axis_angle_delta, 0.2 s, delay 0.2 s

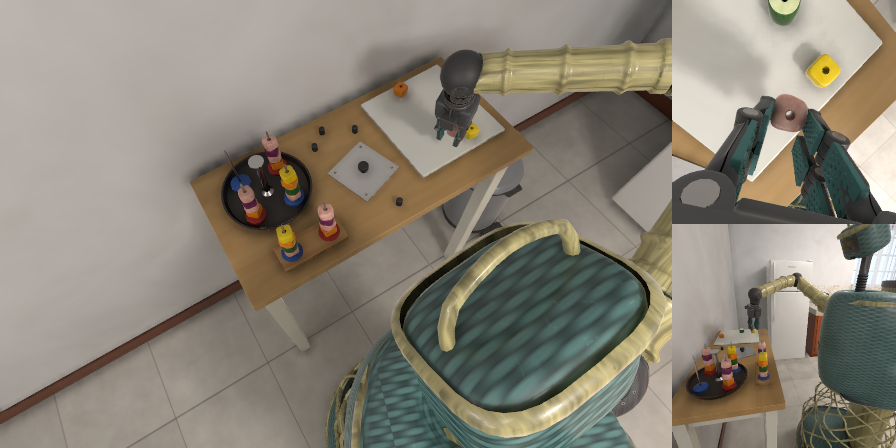R 640 -206 87, 16 -15 -98, -68 -74 0, 30. Base. Camera 50 148 905, 44 -3 -90, -19 -98 -6

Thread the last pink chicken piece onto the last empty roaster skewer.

position: 0.1 9.0 4.3; rotation: -0.99 0.09 -0.05 0.1; gripper: 2.8
base: 0.0 0.0 0.0
